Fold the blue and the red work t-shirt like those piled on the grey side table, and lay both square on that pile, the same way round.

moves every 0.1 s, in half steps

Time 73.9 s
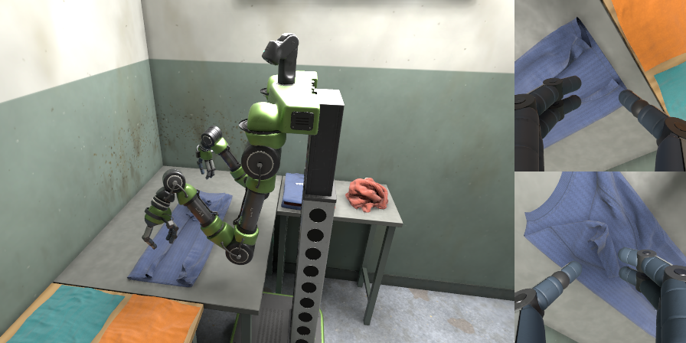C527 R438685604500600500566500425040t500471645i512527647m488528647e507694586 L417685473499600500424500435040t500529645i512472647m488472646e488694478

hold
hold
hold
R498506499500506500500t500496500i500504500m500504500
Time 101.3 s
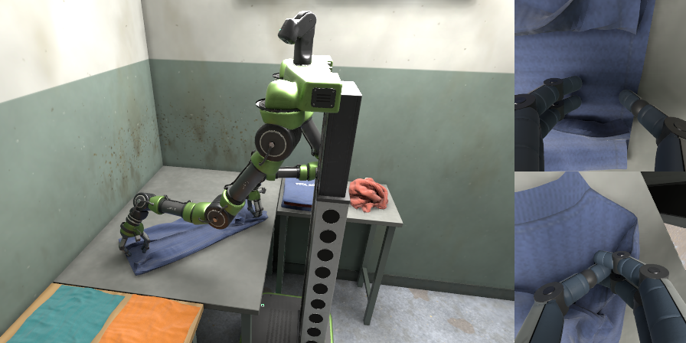C527 R502731577517594469565466433000t500503641i512502644m488499644e590661586 L374731513500600500414500450040t500529646i512472647m488472647e470665492

R527500456498502501500 L488502534500516500500
R525498455 L490502535502518501500t500500499
R525498455 L492502535502518501500
R523500455 L492502535502518501500
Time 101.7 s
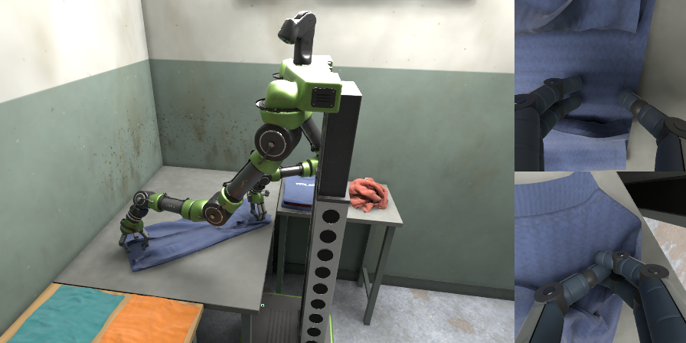C527 R506731570516593468565466432000t500503641i512502644m488499644e590659600 L372731519500600500409500458039t500529645i512472647m488472647e467663494

R523500455499502502500 L492502537500516500500
R521500454 L494502536500516500500
R521500454498502501500 L496500536500516500500t500501501
R519500455 L496500536500516500500
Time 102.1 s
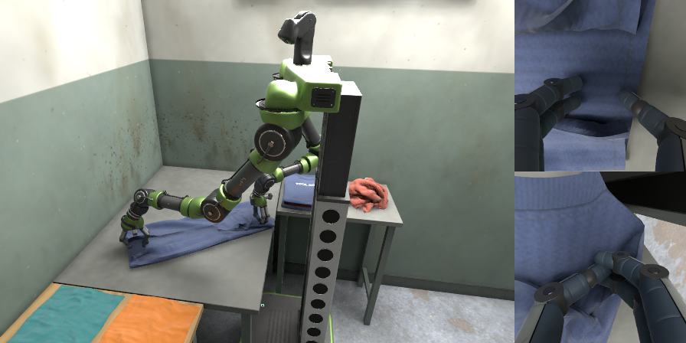C527 R509731563515594468565466432000t500503641i512502644m488499644e583659616 L371731524500600500406500466040t500529645i512472647m488472647e466661497

R517500455 L498502535500516500500
R517498455 L498502535501516502500
R515498454498500501500 L499502533502516501500
R515500454 L501502534502516501500i500499500
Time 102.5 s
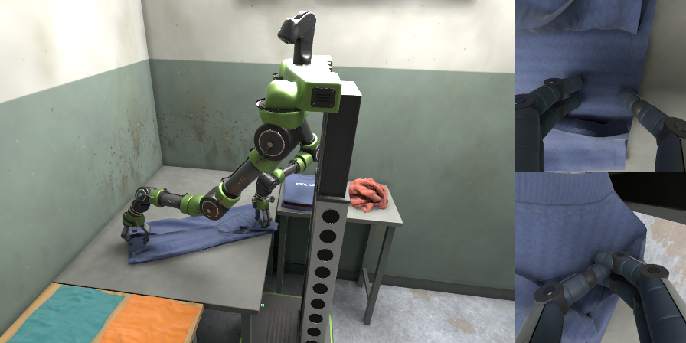C527 R512730556515593467565466432000t500503641i512502644m488499644e573661625 L371731530500600500404500474040t500530646i512472647m488472647e465660499

R514500456 L500502535500516500500
R512500456 L501502534500514500500
R512500458500502500500 L501502534500514500500
R512500458 L503502532500514500500t500499500
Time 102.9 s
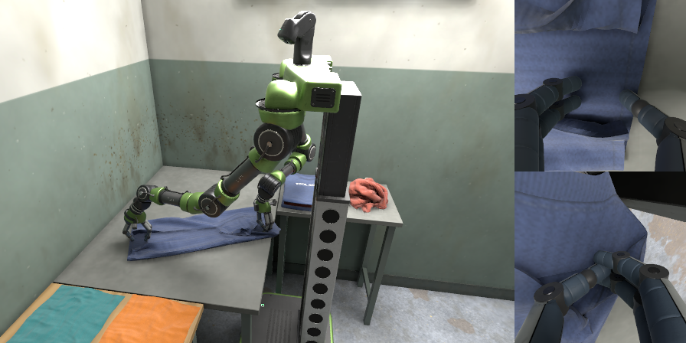C527 R513731549514593466565466432000t500503641i512502644m488499644e563663628 L370731535500600500402500481040t500530646i512472647m488472647e464658501

R510498457 L503502532500514500500
R509498459498500501500 L506502531502514501500
R509498459 L506502531502514501500
R509500461 L506502529500514500500m500500499
